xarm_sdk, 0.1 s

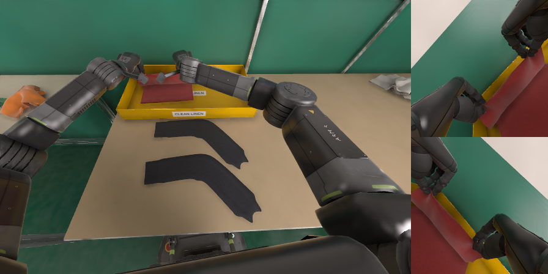R 758 11 102, 55 -1 -84, 81 24 53, 0, tips 16 38 125, 22 51 126, 5 52 126, -13 47 121, -27 49 109. L 760 190 102, 54 -1 -84, -81 27 -52, 0, tips 16 -37 124, 21 -51 126, 5 -50 126, -13 -47 122, -28 -49 109. Base. Head -8 48. Camera 145 -10 463, 54 -9 -83, -14 -99 2
right.set_servo_cartesian([757.5, 11.0, 102.3, 147.7, 8.1, 101.5])
right.set_gripper_position(0)
right.move_thumb(15.8, 37.7, 124.7)
right.move_index(22.0, 50.9, 125.9)
right.move_middle(5.2, 52.1, 126.3)
right.move_ring(-12.6, 47.0, 121.3)
right.move_little(-27.1, 48.9, 108.7)
left.set_servo_cartesian([760.5, 189.5, 101.5, -148.0, 8.1, -103.6])
left.set_gripper_position(0)
left.move_thumb(15.7, -37.2, 124.3)
left.move_index(21.2, -51.5, 126.0)
left.move_middle(4.8, -50.0, 125.7)
left.move_ring(-12.9, -47.2, 121.9)
left.move_little(-28.0, -49.4, 109.2)
base.move(0.0, 0.0, 0.0)
head.move(-8.0, 47.9)

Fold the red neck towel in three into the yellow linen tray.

right.set_servo_cartesian([744.8, 10.9, 90.7, 150.4, 7.4, 102.3])
right.move_thumb(19.2, 72.3, 107.4)
right.move_index(18.5, 29.8, 115.8)
right.move_middle(5.0, 40.4, 119.9)
right.move_ring(-12.5, 47.3, 122.0)
right.move_little(-27.5, 49.4, 109.2)
left.set_servo_cartesian([746.8, 189.0, 90.3, -150.4, 7.2, -103.7])
left.move_thumb(19.1, -69.7, 108.1)
left.move_index(19.0, -30.8, 116.4)
left.move_middle(5.0, -40.2, 120.4)
left.move_ring(-12.9, -47.8, 121.9)
left.move_little(-27.7, -49.6, 109.2)
base.move(0.0, 0.1, 0.0)
